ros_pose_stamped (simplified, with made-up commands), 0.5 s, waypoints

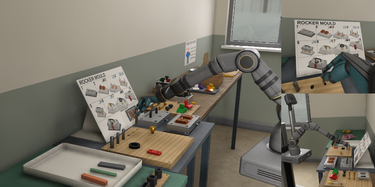R 647 227 98, 22 65 -73, 95 -32 1, 2, tips 13 28 104, 13 47 106, 6 37 55. Base. Camera -260 1368 557, 60 -76 -25, -78 -62 2
pose: {position: {x: 0.6470, y: 0.2267, z: 0.0981}, orientation: {x: -0.753, y: -0.544, z: -0.302, w: 0.214}}
gripper: {position: 0.0016}
thumb: {thumb_x: 0.0126, thumb_y: 0.0278, thumb_z: 0.1044}
index: {index_x: 0.0134, index_y: 0.0469, index_z: 0.1058}
middle: {middle_x: 0.0057, middle_y: 0.0370, middle_z: 0.0547}
base: {forward: 0.0000, left: 0.0000, turn_left: 0.000}

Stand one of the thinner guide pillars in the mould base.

pose: {position: {x: 0.6298, y: 0.0924, z: 0.1050}, orientation: {x: -0.809, y: -0.458, z: -0.316, w: 0.190}}
gripper: {position: 0.0003}
thumb: {thumb_x: 0.0144, thumb_y: 0.0402, thumb_z: 0.1005}
index: {index_x: 0.0154, index_y: 0.0349, index_z: 0.1008}
middle: {middle_x: 0.0057, middle_y: 0.0370, middle_z: 0.0531}
base: {forward: -0.0001, left: -0.0002, turn_left: 0.000}
